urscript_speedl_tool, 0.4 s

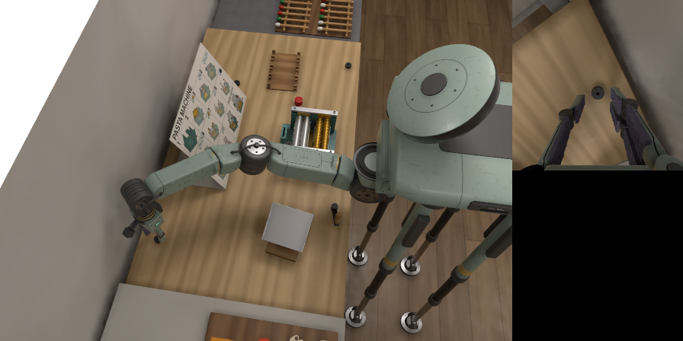R -344 1330 606, 0 100 0, -78 0 63, 42. Base. Camera 1387, -2 85 53, 100 2 0

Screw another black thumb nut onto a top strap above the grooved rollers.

speedl(in_tool([0.004, 0.001, 0.071, 0.00, 0.00, 0.00]), a=5)
rq_move(165)
set_base([0.000, 0.000, 0.000])
